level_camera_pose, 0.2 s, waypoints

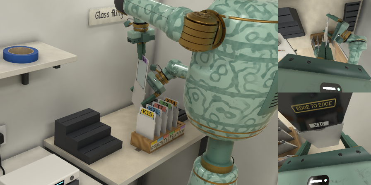R 70 718 1718, -73 64 -22, -52 -33 79, 93. L 63 512 1673, 12 99 3, 85 -12 51, 1. Base. Camera 875, 4 38 93, 99 -10 0
R517679679427564478448467579093 L516628668512599503585488551001 B500500500

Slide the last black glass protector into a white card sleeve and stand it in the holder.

R518679679426564478448467579082 L515629669511599503585489552000
